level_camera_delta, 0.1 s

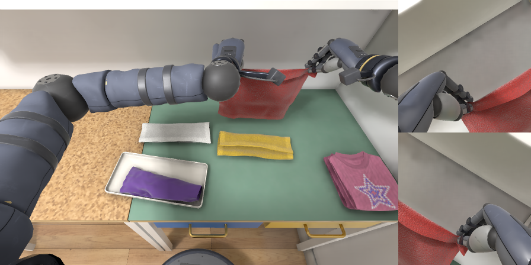R 320 315 486, -22 80 56, -9 -59 80, 0, tips 14 39 125, 22 51 126, 4 52 126, -12 47 122, -28 49 109. L 106 315 486, 22 80 56, -9 59 -80, 0, tips 15 -39 125, 24 -52 126, 4 -52 127, -13 -47 122, -28 -49 109. Base. Head 5 52. Camera 1401, 0 79 62, 100 0 0

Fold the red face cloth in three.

R500500500t503524490i497488495m500493497r500500500l500501500 L500500500t502476490i496515494m500508496r500499500l500500500 B500500500
